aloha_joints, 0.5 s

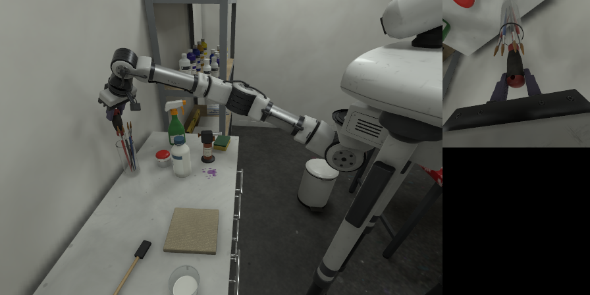R joints -21 106 -78 42 -111 85 -143, 839 489 1129, 52 18 -83, -40 91 -5, 33. Torso joints 609. Camera 55 643 1463, 64 -53 -56, -63 -78 1
[-0.369, 1.845, -1.362, 0.734, -1.946, 1.491, -2.490, 0.30, 0.609]

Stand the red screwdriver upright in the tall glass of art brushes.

[-0.374, 1.761, -1.347, 0.732, -1.982, 1.474, -2.489, 0.00, 0.610]
